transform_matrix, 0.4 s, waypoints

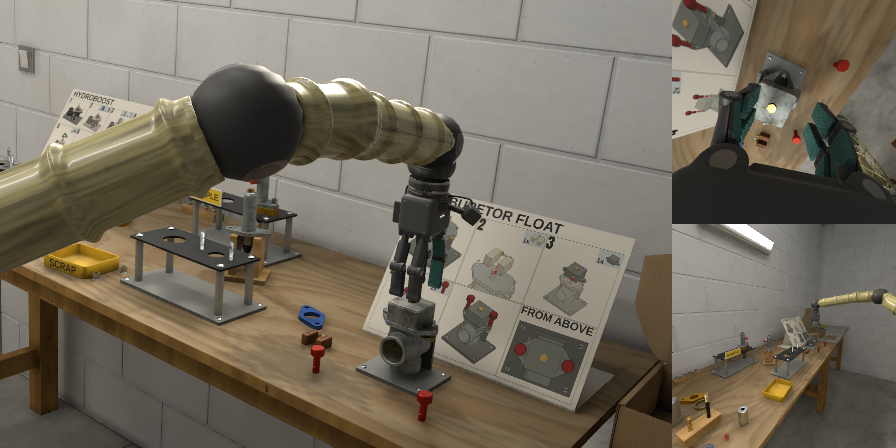R 919 -221 175, 1 1 -100, -90 -43 -1, 68. Base. Camera 117 -1130 595, 55 79 -27, 83 -55 9
matrix: 0.433 -0.902 0.010 0.919 -0.902 -0.433 0.005 -0.221 0.000 -0.011 -1.000 0.175; gripper: 0.068
base: 0.000 0.000 0.000

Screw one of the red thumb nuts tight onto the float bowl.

matrix: 0.757 -0.653 0.007 0.880 -0.653 -0.757 0.002 -0.302 0.004 -0.006 -1.000 0.150; gripper: 0.034
base: 0.000 0.000 0.001
